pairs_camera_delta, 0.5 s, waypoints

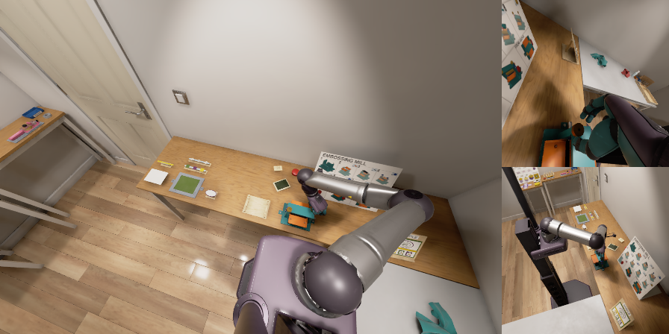R 336 215 899, 0 55 83, 72 58 -38, 35, tips 16 22 124, 24 71 125, 6 72 125, -10 40 65, -21 39 59. Base. Camera 1821, 0 -55 -83

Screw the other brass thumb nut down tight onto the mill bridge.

position x=+1 y=-5 z=-5 rotation rx=+0.0 ry=+0.0 rz=+0.0 grip=+2 thumb thumb_x=-2 thumb_y=-1 thumb_z=+0 index index_x=+0 index_y=+1 index_z=+0 middle middle_x=+0 middle_y=+2 middle_z=+0 ring ring_x=+0 ring_y=+0 ring_z=+0 little little_x=+1 little_y=+0 little_z=+0 | base forward=+0 left=+0 turn_left=+0.0
